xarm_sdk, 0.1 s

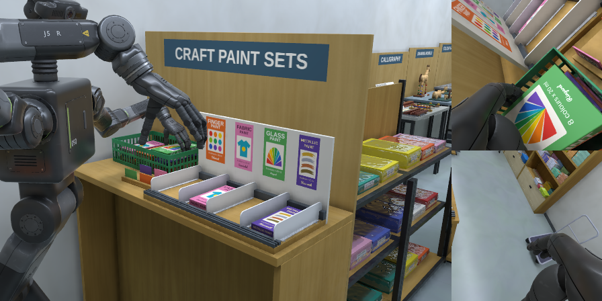R 382 -325 405, 0 0 -100, 100 0 0, 96, tips 15 -12 123, 21 106 124, 4 106 125, -13 107 122, -28 104 102. L 232 720 110, 11 11 -99, -77 64 -1, 96, tips 15 11 122, 21 -109 121, 4 -108 123, -12 -108 121, -28 -104 102. Base. Camera 513 -1160 613, -3 96 -26, 100 3 2
right.set_servo_cartesian([381.5, -325.1, 405.2, 179.9, 0.0, 90.0])
right.set_gripper_position(850)
right.move_thumb(15.0, -12.0, 123.1)
right.move_index(21.1, 105.7, 124.2)
right.move_middle(4.0, 106.3, 125.3)
right.move_ring(-12.5, 106.7, 121.6)
right.move_little(-28.1, 104.4, 102.2)
left.set_servo_cartesian([232.1, 720.4, 110.2, -179.5, 8.9, -129.9])
left.set_gripper_position(850)
left.move_thumb(15.5, 11.0, 122.3)
left.move_index(21.1, -109.0, 121.5)
left.move_middle(4.3, -108.4, 123.2)
left.move_ring(-12.5, -108.3, 120.6)
left.move_little(-28.0, -104.1, 102.4)
base.move(0.0, 0.0, 0.0)

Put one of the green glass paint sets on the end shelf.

right.set_servo_cartesian([381.4, -325.2, 405.2, 180.0, -0.1, 90.0])
left.set_servo_cartesian([231.6, 719.6, 116.1, -179.5, 8.9, -129.9])
left.set_gripper_position(796)
left.move_thumb(15.0, -3.7, 125.0)
left.move_index(21.1, -101.4, 123.9)
left.move_middle(4.3, -103.0, 124.0)
left.move_ring(-12.4, -106.4, 121.1)
left.move_little(-28.0, -104.1, 102.5)
